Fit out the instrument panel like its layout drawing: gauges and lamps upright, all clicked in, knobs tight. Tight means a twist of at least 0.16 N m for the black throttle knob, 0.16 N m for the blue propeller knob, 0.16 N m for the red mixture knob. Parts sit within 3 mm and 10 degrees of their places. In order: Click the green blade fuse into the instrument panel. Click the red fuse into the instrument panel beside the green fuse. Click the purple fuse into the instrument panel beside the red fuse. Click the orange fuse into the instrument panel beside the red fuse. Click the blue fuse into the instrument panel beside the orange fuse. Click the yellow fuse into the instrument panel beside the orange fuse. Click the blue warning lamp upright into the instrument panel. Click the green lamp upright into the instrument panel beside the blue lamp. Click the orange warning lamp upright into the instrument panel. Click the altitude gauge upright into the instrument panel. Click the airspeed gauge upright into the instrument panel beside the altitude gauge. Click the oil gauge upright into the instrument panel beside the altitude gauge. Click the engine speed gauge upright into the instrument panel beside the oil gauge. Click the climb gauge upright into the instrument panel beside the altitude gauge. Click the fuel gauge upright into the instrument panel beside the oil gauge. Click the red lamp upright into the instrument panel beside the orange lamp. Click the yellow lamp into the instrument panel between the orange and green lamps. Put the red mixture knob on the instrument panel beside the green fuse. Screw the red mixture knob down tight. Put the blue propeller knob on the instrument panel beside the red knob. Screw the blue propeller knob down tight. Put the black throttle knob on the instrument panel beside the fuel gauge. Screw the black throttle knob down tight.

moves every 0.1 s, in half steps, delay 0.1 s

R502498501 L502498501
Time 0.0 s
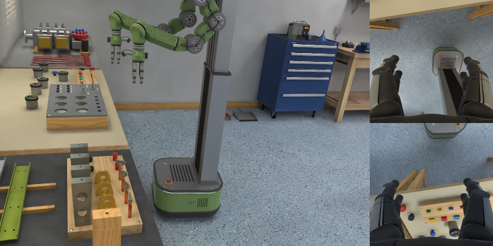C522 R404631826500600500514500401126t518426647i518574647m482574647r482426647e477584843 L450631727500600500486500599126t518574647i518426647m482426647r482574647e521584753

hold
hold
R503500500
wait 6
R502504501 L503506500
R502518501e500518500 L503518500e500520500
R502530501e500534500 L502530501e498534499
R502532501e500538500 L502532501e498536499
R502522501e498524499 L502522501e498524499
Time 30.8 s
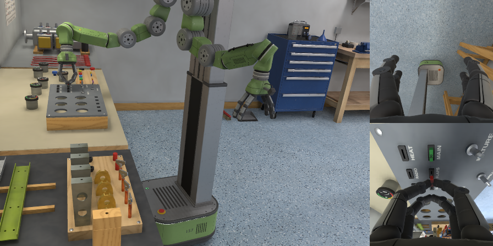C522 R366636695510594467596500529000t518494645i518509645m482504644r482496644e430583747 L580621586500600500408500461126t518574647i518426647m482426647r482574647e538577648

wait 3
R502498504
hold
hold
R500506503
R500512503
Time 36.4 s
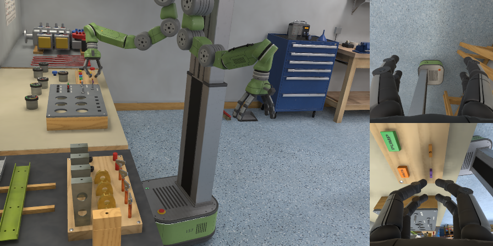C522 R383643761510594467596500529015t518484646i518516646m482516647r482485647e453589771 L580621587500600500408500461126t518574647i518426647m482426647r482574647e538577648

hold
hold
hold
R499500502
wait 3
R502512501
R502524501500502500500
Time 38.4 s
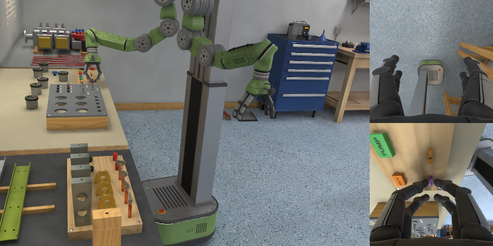C522 R383650761510594467596500528005t518490647i518511646m482510647r482490647e453592771 L580621587500600500408500461126t518574647i518426647m482426647r482574647e538577648

Rt500505500i500495500m500494500r500505500
Rt500501499i500498499m500498499r500502499
Rt500515492i500478488m500479488r500521488
R499500502t500528481i500460471m500462470r500538471
Rt500536472i500452457m500454456r500546457
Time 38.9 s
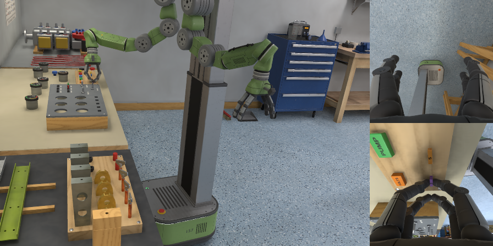C522 R383650761510594467596500528000t518493646i518508646m482504645r482495645e453592771 L580621587500600500408500461126t518574647i518426647m482426647r482574647e538577648

Rt500535473i500453458m500455458r500545459
Rt500534475
Rm500456459r500544460
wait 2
R502494501
R502488501
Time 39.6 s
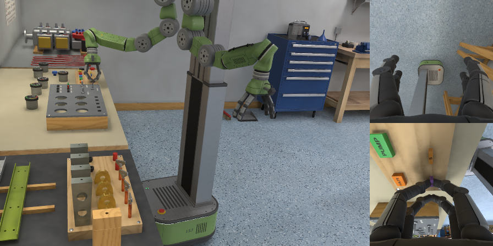C522 R383649761510594467596500528000t518494645i518509646m482504645r482495644e453592771 L580621587500600500408500461126t518574647i518426647m482426647r482574647e538577648

R502480501
R500474500
R499458494
R499444482
R493442458
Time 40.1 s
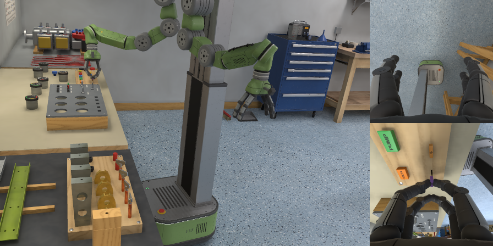C522 R382639759509594467596500528000t518494645i518509646m482504645r482495644e452589771 L580621587500600500408500461126t518574647i518426647m482426647r482574647e538577648

R490448436
R486460418
R482472405
R482484398
R482490398
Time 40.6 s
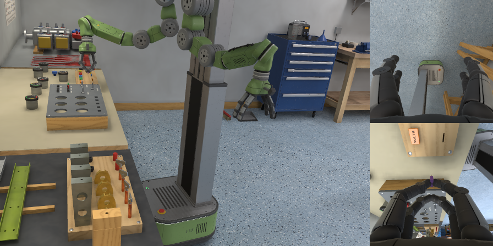C522 R378630735510594468596499528000t518494645i518509646m482504645r482495644e447587764 L580621586500600500408500461126t518574647i518426647m482426647r482574647e538577648

R483496401
R483498401
R482498398
R482500398
R484504399
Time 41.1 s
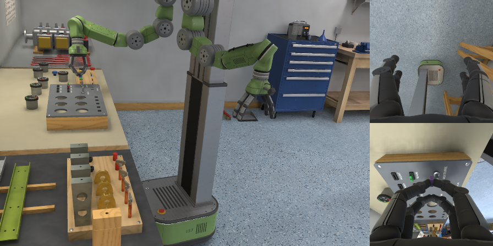C522 R374629710510594468596499528000t518494645i518509646m482504645r482495644e438585753 L580621586500600500408500461126t518574647i518426647m482426647r482574647e538577648

R483506404t500533476i500452457
R484508417
R488512435
R493516458
R497518480
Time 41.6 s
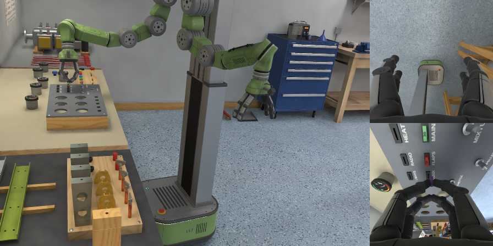C522 R370632687511594468596499529000t518494645i518509646m482504645r482495644e431582743 L580621586500600500408500461126t518574647i518426647m482426647r482574647e538577648

R499516494
R500510503
R500506503
hold
R500500503
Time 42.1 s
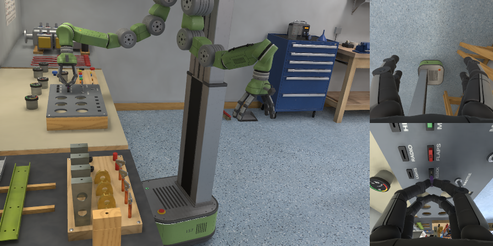C522 R369635685510594467596500528000t518494645i518509646m482504645r482495644e431583742 L580621587500600500408500461126t518574647i518426647m482426647r482574647e538577648

hold
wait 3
R501498506
hold
hold
hold
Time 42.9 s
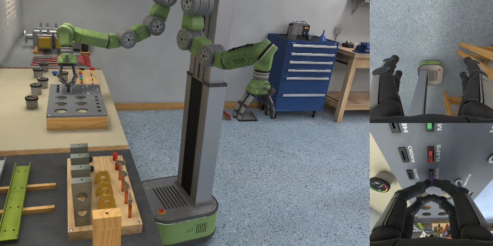C522 R369635685510594467596500528000t518494645i518509646m482504645r482495644e431583743 L580621586500600500408500461126t518574647i518426647m482426647r482574647e538577648

R502506501
R502512501
R502512501
R500510503
R500508503
R500510503t500532477
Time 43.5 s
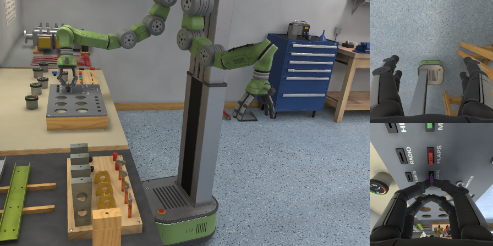C522 R369638685510594467596500528000t518494645i518509646m482504645r482495644e431583743 L580621586500600500408500461126t518574647i518426647m482426647r482574647e538577648

R500514503
R500518503
R500522503
R500524503
R500518503t500534475i500453459
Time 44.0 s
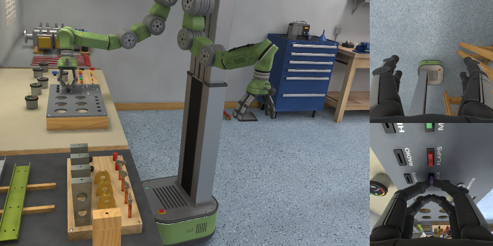C522 R369640685509594467596500528000t518494645i518508645m482504645r482495644e431584742 L580621587500600500408500461126t518574647i518426647m482426647r482574647e538577648

hold
hold
R499508504t500527483i500461473m500463472r500536473
R499500504t500510495i500485493m500486493r500514493
R500500503t500499500i500500501m500500501r500500501
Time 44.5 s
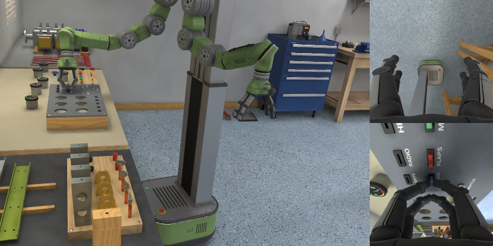C522 R369640685510594468596500528000t518493645i518509645m482505645r482495645e431584742 L580621586500600500408500461126t518574647i518426647m482426647r482574647e538577648

R500500503t500499500i500501500m500501500r500499500
Rt500499499m500501499r500499499
Rt500498500i500501499m500501499r500499499
hold
Rt500499500
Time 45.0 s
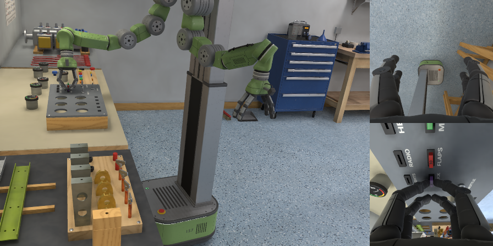C522 R369640685510594467596500528006t518490645i518512645m482507645r482492645e431584743 L580621586500600500408500461126t518574647i518426647m482426647r482574647e538577648

R500498503
R502494504i500499500m500503500r500498500
R502488504
R502480501t500499501i500500501m500504501r500497501
R502472504t500496501i500504501m500505501r500495501
R504464522t500495501m500505501r500495501
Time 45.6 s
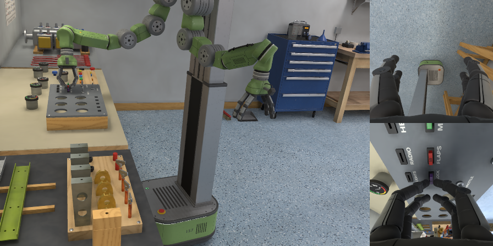C522 R369636685510594467596500528008t518488646i518512646m482512646r482489646e431583743 L580621586500600500408500461126t518574647i518426647m482426647r482574647e538577648

R505460544r500496501
R507464565i500502500m500502500
R509474586r500498500
R512484600m500501500r500499500
R512492605
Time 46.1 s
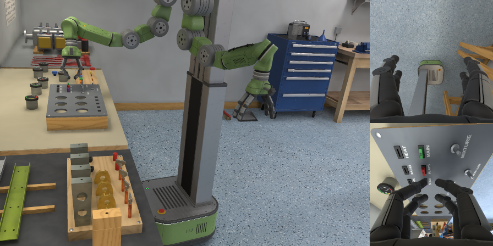C522 R371628704509594467596501528015t518484646i518516646m482515646r482484646e436585752 L580621586500600500408500461126t518574647i518426647m482426647r482574647e538577648

R514498607
R511500607
R511500607501498498500
R513500608
R513500608
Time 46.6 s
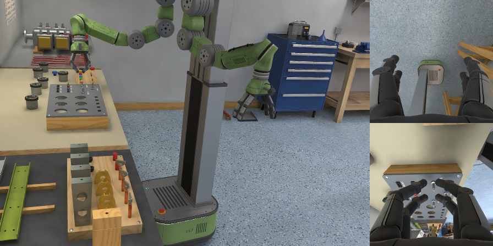C522 R375628735509594467596501528016t518484646i518516646m482516646r482484646e443586763 L580621586500600500408500461126t518574647i518426647m482426647r482574647e538577648

R513502608
R513504608
R512510605
R511520604
R512532600
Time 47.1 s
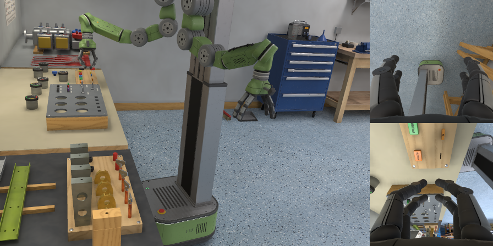C522 R378630761510594467596500528016t518484646i518516646m482516646r482484646e447584772 L580621587500600500408500461126t518574647i518426647m482426647r482574647e538577648

R509540576
R506548549
R503544527
R502532511
R500520503
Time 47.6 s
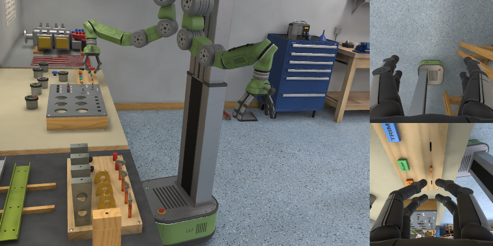C522 R379641773510594467596500529016t518484646i518516646m482516646r482484646e447587775 L580620587500600500408500461126t518574647i518426647m482426647r482574647e538577648

R502512501
hold
R502502501
hold
hold
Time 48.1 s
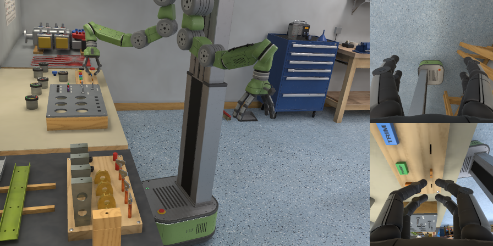C522 R379643773510594467596500529016t518484646i518516646m482516646r482484646e447588775 L580621587500600500408500461126t518574647i518426647m482426647r482574647e538577648

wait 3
R502500501
hold
hold
R500512500
R501524498
R502528501
R500524503
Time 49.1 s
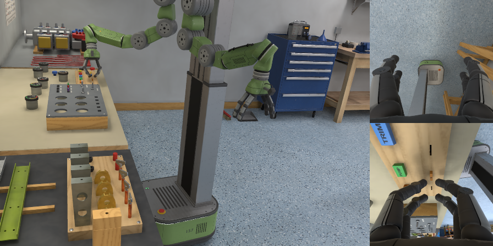C522 R379647772510594467596500529016t518484646i518516646m482516646r482484646e448590775 L580621587500600500408500461126t518574647i518426647m482426647r482574647e538577648

R500516503
R502510501
hold
hold
hold
Rt500504500i500495500m500495500r500504500
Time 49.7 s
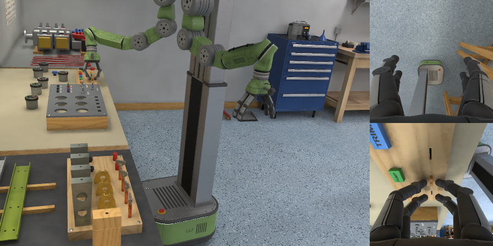C522 R379650772510594467596500529016t518484646i518516646m482516646r482484646e448591775 L580621587500600500408500461126t518574647i518426647m482426647r482574647e538577648

hold
Rt500504500i500495500m500495500r500504500
Rt500504500i500495500m500495500r500505500
Rt500504500i500495500m500495500
Rt500505500i500495500m500495500r500505500
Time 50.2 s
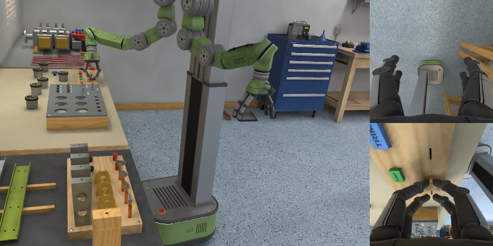C522 R379649772510594467596500529003t518490647i518510647m482508647r482491646e448591775 L580621587500600500408500461126t518574647i518426647m482426647r482574647e538577648

Rt500499500i500500499m500496500r500505500
R502502501t500507497i500489495m500491496r500509496
Rt500522488i500468481m500471482r500528482
Rt500534477i500455464m500457463r500542464
Rt500537472i500452457m500454457r500545458
